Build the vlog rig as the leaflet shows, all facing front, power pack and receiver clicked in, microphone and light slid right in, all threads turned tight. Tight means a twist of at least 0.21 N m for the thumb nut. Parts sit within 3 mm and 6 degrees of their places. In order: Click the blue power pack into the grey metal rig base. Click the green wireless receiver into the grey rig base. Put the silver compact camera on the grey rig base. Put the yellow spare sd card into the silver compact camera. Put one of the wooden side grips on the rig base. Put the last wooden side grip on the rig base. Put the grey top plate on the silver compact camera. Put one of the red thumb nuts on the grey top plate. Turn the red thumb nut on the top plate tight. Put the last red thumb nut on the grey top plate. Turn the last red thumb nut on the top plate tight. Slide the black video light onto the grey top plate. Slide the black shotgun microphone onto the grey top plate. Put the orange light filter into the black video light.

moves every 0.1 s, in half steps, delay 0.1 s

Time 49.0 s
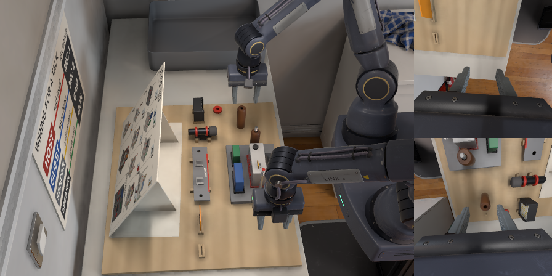C549 R526777526499600500400499496052e588677553 L537767410500600500600500505050e603670387

hold
R500500500
hold
R502500500
hold
hold
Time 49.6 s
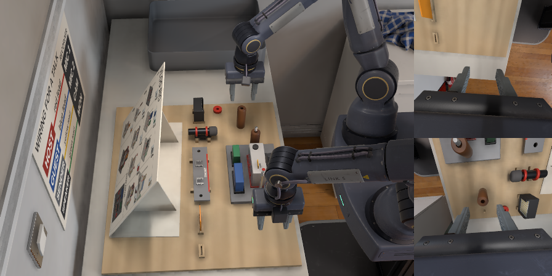C549 R525778529500600500400500495052e588678554 L537767410500600500600500505050e603670387

hold
R502500498
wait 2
R502522498
R502546498
R502556500
R500554500
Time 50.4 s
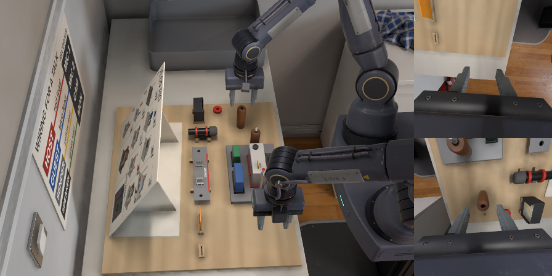C549 R525786528500600500400500495052e584680554 L537767410500600500600500505050e603670387

R502546500
R502534500500502500460
R502518500500502500460
R502506498500500502460
R502500500
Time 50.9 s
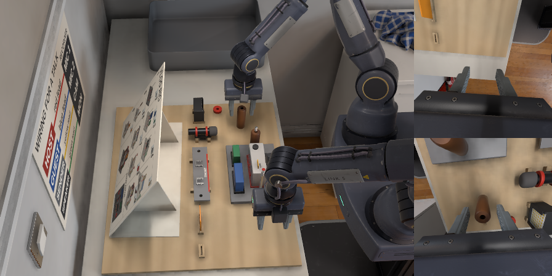C549 R525795529500600500400500496052e578684555 L537767410500600500600500505050e603670387

R502498500500500500500
R502498500500500500461
hold
hold
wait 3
R502484500
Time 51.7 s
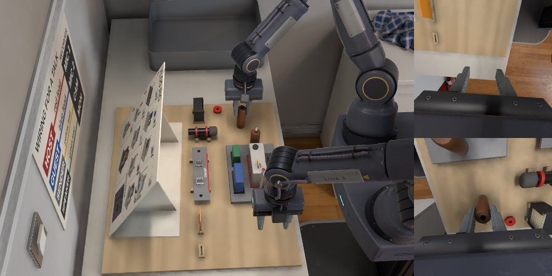C549 R525795529499600500400499495027e578684555 L537767410500600500600500505050e603670387

R502464500
R502446496
R503432490
R505418476
R508410460
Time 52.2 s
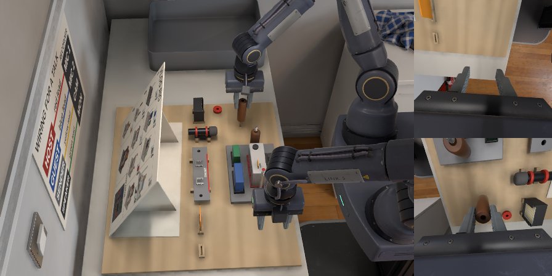C549 R526785528499600500400499495027e584680554 L537767410500600500600500505050e603670387

R511416442
R512428429
R514440417
R517452411
R517464401
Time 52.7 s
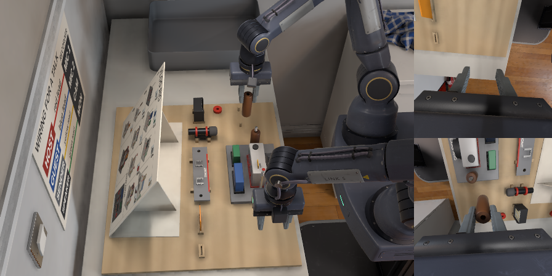C549 R528764511499600500400499495027e591674548 L537767410500600500600500505050e603670387

R517474401e465506478
R517478399
R519480401
R519482399
R517486401
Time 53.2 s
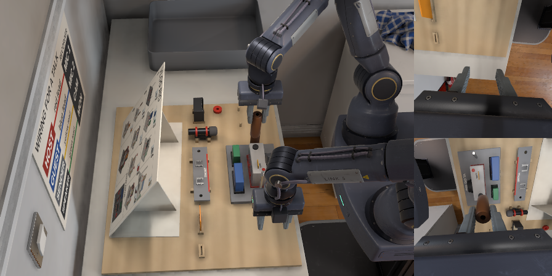C549 R532756483499600500400499495027e582675540 L537767410500600500600500505050e603670387

R517498407
R516514417
R511526446
R505532476
R502528494
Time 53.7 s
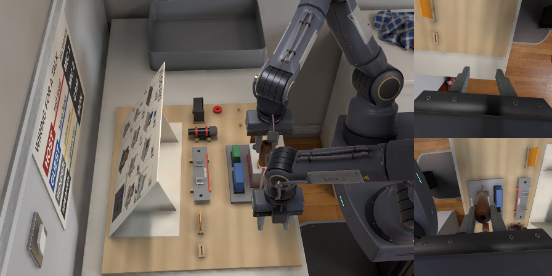C549 R536758460500600500400500495027e572678527 L537767410500600500600500505050e603670387

R502518500
R502508502
hold
hold
hold
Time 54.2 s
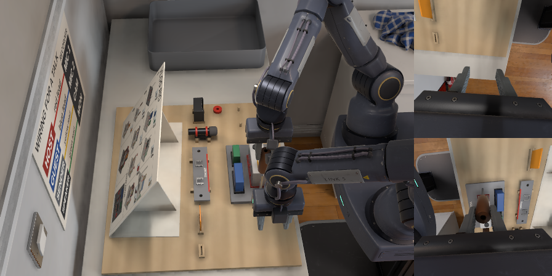C549 R536762459500600500400500495027e570679526 L537767410500600500600500505050e603670387

hold
hold
R502498502
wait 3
R502510502
R502524502
R502536500
R504548500
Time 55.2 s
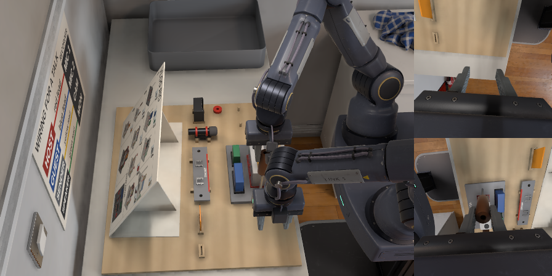C549 R536766460500600500400500495027e569679526 L537767410500600500600500505050e603670387

R502564500
R502574502
R502576502
R502568500
R502554500
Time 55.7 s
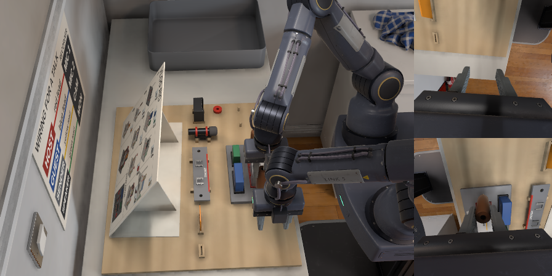C549 R536785460500600500400500495027e563684522 L537767410500600500600500505050e603670387

R502534502e482518495
R502516502
R502504500
hold
hold
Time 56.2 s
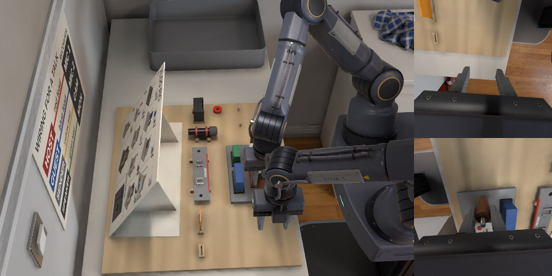C549 R536791460500600500400500495027e559688520 L537767410500600500600500505050e603670387

R502500502500500500510
hold
hold
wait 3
R502494500 L500500504500500500520
R502472500 L489506521
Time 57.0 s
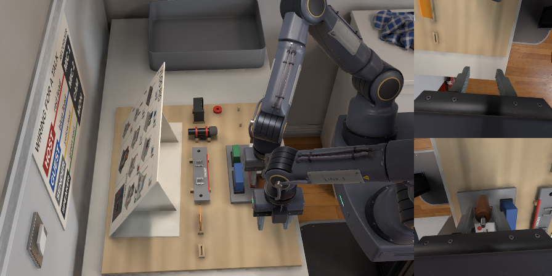C549 R536792460500600500400500495037e559688520 L537767410500600500600500505050e603671387

R500446504498500500516 L476512541
R493426520498498500500 L463520562
R488420541500494500500 L452526576
R480440567500488500500 L450528583
R471468589500484500500 L450528583
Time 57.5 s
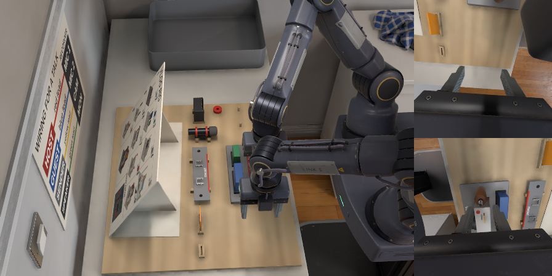C549 R535777464499600499400499493037e566682527 L529771422500600500600500505070e590674391

R467492598502482500500 L448528583
R467504600502482500500 L448528583
R469510599500482500500 L450528581
R469512601500482500500 L450528581
R467512598500482500500 L450528581
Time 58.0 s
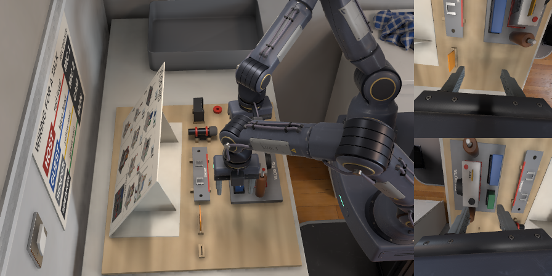C549 R526774490500600499403499477053e573681543 L515779445500600500600500505070e570683405

R467510596502484500500 L448526579
R467510598502484500500e506516542 L448528579
R467512598500482500500 L450528579
R469514597500482500500 L454526574
R469514597502482500500 L459524566
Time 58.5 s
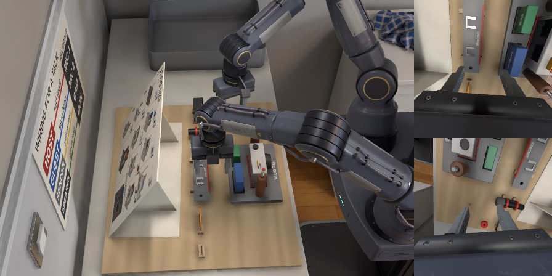C549 R516778517500600499408500461053e577684554 L500787468500600500600500505070e556697423

R469524593502484500500 L474524543
R471536589500484500500 L487524521
R478550571500488502500 L496514506
R484562547502492502500 L500502500
R493556524502494500500
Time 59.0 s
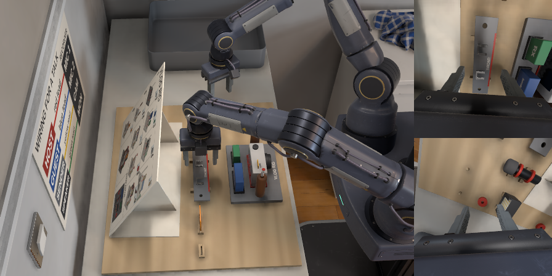C549 R508787542500600499415500448053e575692563 L493794478500600500600500505070e551707432

R498542508
R502518500
hold
hold
hold
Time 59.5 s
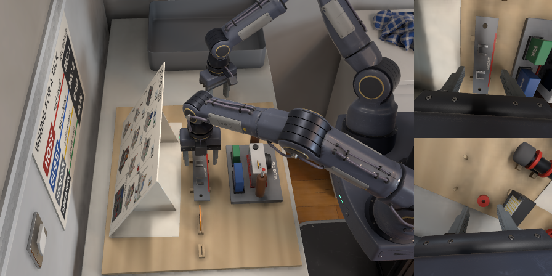C549 R507796545500600500416500446053e571697565 L493794478500600500600500505070e551707432

hold
hold
R502498496
R502498494
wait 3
L502520498
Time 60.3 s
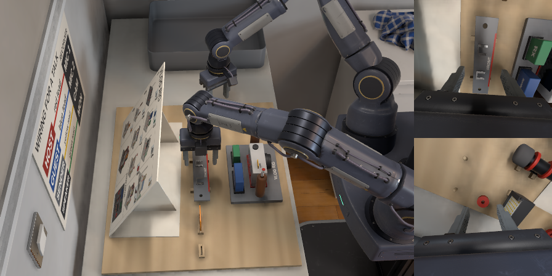C549 R507796545500600500416500446053e571697564 L493794478500600500600500505070e551707432

L502540498
L502552498
L502552498
L502544498
L502530498500500500460
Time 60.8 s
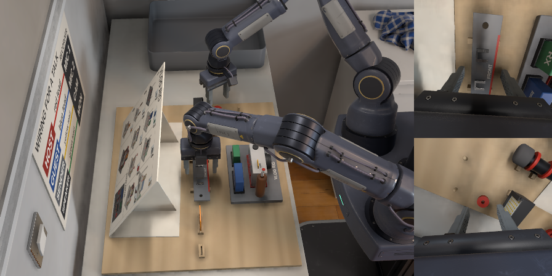C549 R507796545500600500416500446053e571697564 L494805479500600500600500505070e549712433

L502514498500500500460
L502504498500500502460
L502500498
L502498498500500500460
L502498498500500500460
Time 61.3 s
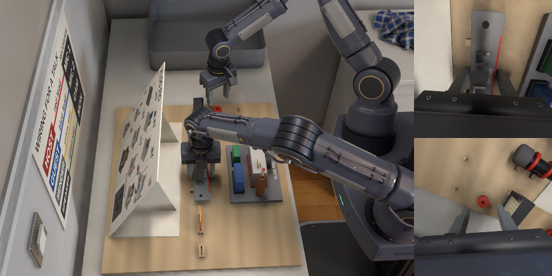C549 R507796545500600500416500446053e571697564 L494809478500600500600500505046e548714434

L502498498500500500490
L502498498500500500490
L502498498500500500490
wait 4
L504480498
L508460498
L524442501
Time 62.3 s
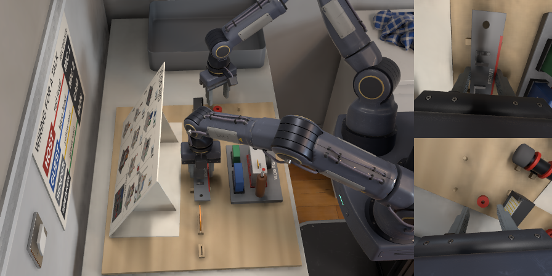C549 R507796545500600500416500446053e571697564 L494807478500600500600500505045e548713434

L544432500
L564430501
L576436502
L582442502
L586446504
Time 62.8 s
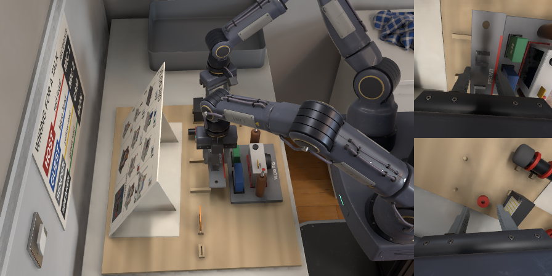C549 R507796545500600500416500446053e571697564 L506791479499600500600501505045e557697429

L586448502
L586448502
L578456502
L570468504
L550490503
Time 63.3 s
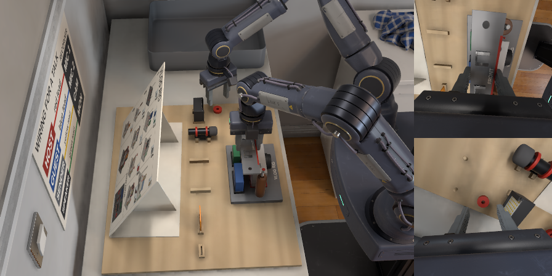C549 R507796545500600500416500446053e571697564 L529777480499600500600501505045e571682424

L528508499
L512516499
L506516498
hold
hold
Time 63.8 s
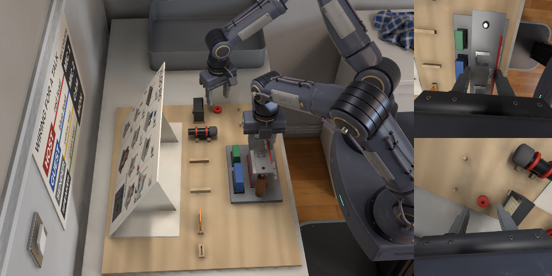C549 R507796545500600500416500446053e571697564 L536779480500600500600500505045e573680424

hold
hold
L500500498
L500504498
L502506498502500500500
L502508498
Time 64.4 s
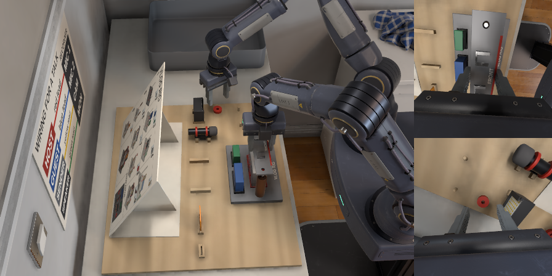C549 R507796545500600500416500446053e571697564 L536780480500600500600500505045e573680425

L502510500
L502510498
L502510498
L502508498
L502508498
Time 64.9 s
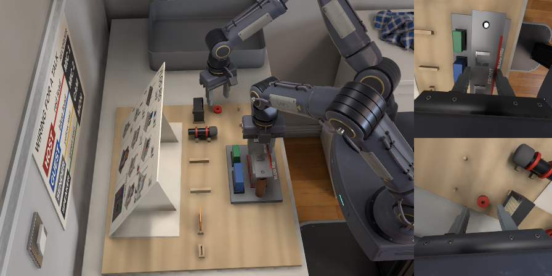C549 R507796545500600500416500446053e571697564 L536783481500600500600500505045e572681425

L502510498
L502508496
L502504496
hold
L500500498
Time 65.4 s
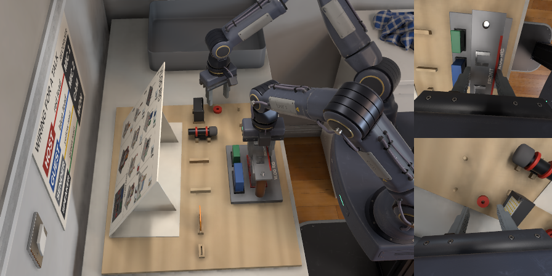C549 R507796545500600500416500446053e571697564 L536785480500600500600500505045e571682426

hold
L500498500
L502498502
L504498502
L504500498
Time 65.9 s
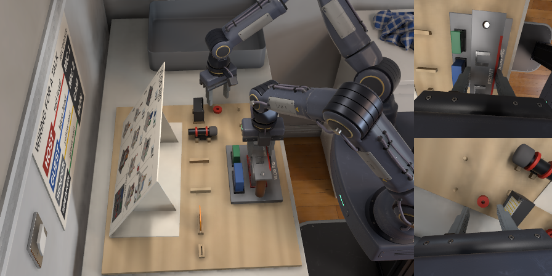C549 R507796545500600500416500446053e571697564 L536786481500600500600500505045e571682426

L502504498
L502506498
hold
L502500498
hold
hold
L502502498502500500510
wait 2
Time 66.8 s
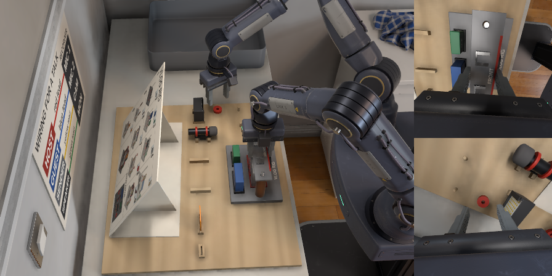C549 R507796545500600500416500446053e571697564 L536787481500600500600500505045e570682426

hold
hold
L502498498
R502506498 L502482498
R502524498 L502458496
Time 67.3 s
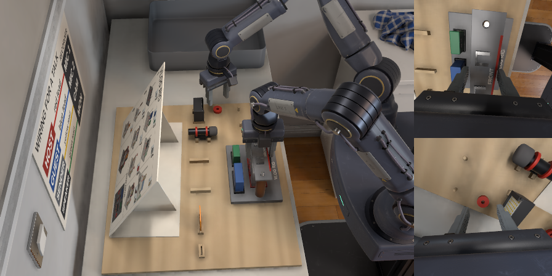C549 R507796545500600500416500446053e571697564 L536787480500600501600500505055e570682426

R502540498 L503446476500500500495
R502546498 L505450440
R502542498 L507460410
R502530498 L507472398
R500518498500500502460 L507482396
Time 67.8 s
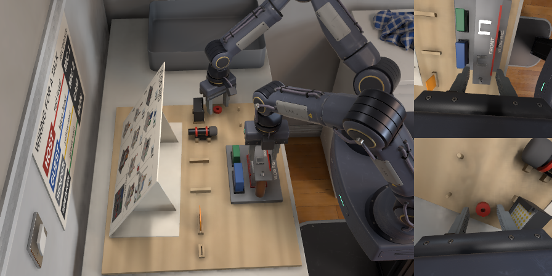C549 R507808545501600500416500446053e567702565 L536775466500600501600500505050e578676415

R500508500500500502460 L507486396
R502502500500500500460 L507484396
R502498498500500500460 L507484396498500500500
R502498498500500500471 L508484394
L508484394
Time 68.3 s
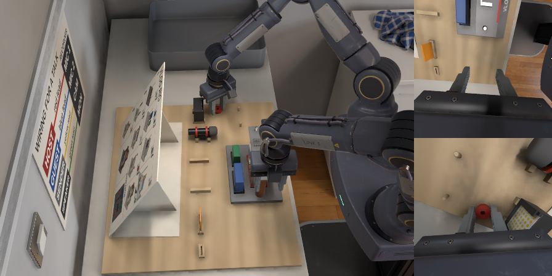C549 R507810545500600500416500446029e566703565 L538770438500600501600500505050e590672398

L507486398
L507486406
L506488422
L505492446
L504494468
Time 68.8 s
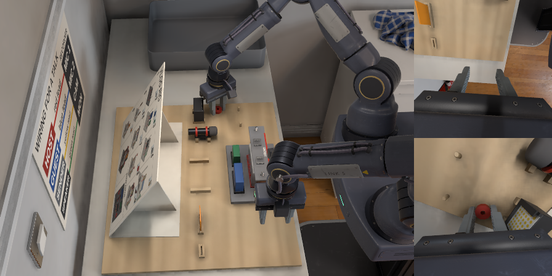C549 R507810545500600500416500446029e566703565 L539767413500600501600500505050e603670388

L503496484
hold
hold
hold
R506472492500496500500
R513448481500488500500
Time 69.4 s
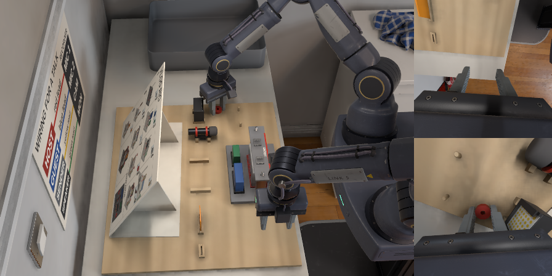C549 R507810545500600500416500446029e566703565 L539767410500600500600500505050e604670388

R528436457500470500500e528464493
R541434436500456500500e533460490
R548436426500448500500e531460486
R550436423500444500500
R550440424500446500500
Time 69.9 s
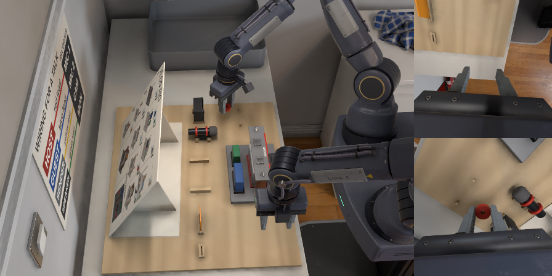C549 R515794532500600500437500423029e574693563 L539767410500600500600500505050e604670388

R550442423500446498500
R550442423500446498500
R550442421500444500500
R548450424500446500500
R544464432500452498500
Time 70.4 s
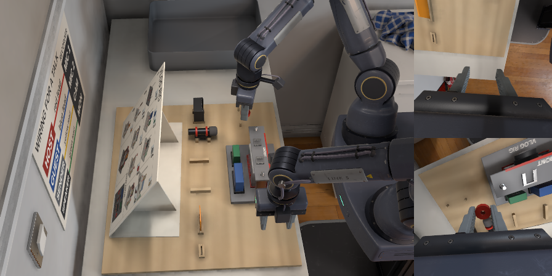C549 R528778511499600501484500401029e581684557 L539767410500600500600500505050e604670388

R528496457498470498500
R513520481498486500500
R506520494
hold
hold
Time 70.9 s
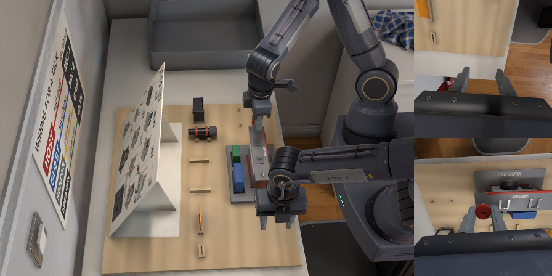C549 R534777500500600500510500400029e579684555 L539767410500600500600500505050e604670388

hold
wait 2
R500498502
R500500502
hold
hold
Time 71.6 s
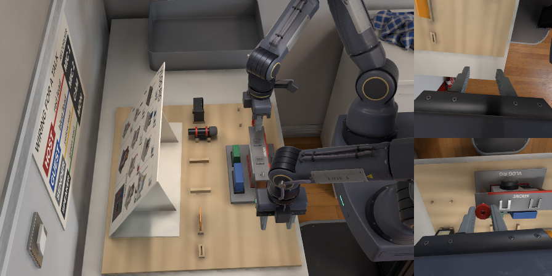C549 R534777501500600500509500400029e579684555 L539767410500600500600500505050e604670388

hold
R502508500
R500518500
R500522500
R502520500500508500500
R502512500500550500500
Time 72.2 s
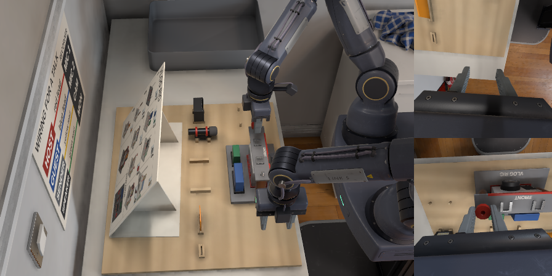C549 R534780501500600500509500400029e577685555 L539767410500600500600500505050e604670388

R502504500500594500500
R500502500500614500500e505486482
R500502500500620500500 L500500500
R500502500500618500500
R500502500502618500500
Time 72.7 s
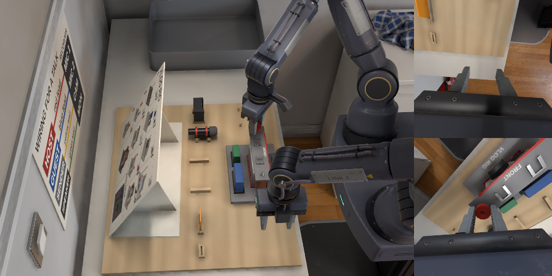C549 R534781501500600500434500425028e578682551 L539767410500600500600500505050e604670388

R500502498502620500500
R500502498500620502500
R500502498500616502500
R500502498500620502500
R500502498500620502500
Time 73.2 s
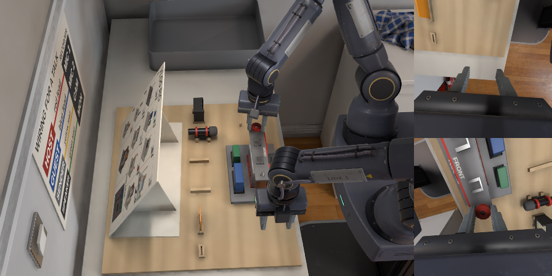C549 R534782501500600500404500527028e580677544 L539767410500600500600500505050e604670388

R500500500500622500500
R500500500500618500500e503494486
R500500500500620502500
R500500500500622502500
R500500500500620502500
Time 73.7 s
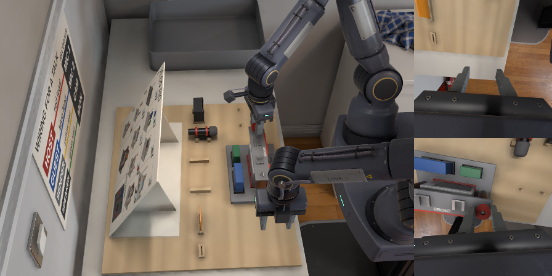C549 R534782501501600500482500598028e582675539 L539767410500600500600500505050e604670388

R500500500500620502500
R500500500502618502500
R500500500502618500500
R500500500500618500500
R500500500500620502500
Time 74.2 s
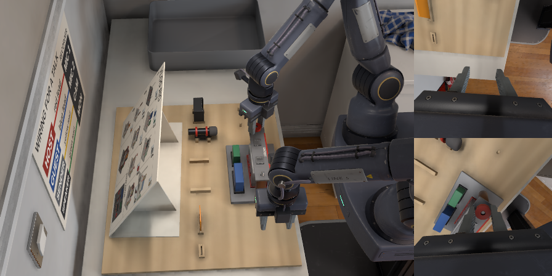C549 R534782501500600500581500559028e584672533 L539767410500600500600500505050e604670388

R500500500500620502500
R500500500500620500500
R500500500500612500500e503496480
R500500500502570502500
hold
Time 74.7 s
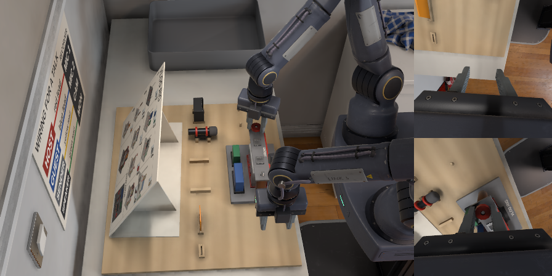C549 R534782501501600500589499454028e586670527 L539767410500600500600500505050e604670388

R500500500500504500500
hold
hold
R500500500500508502511
hold
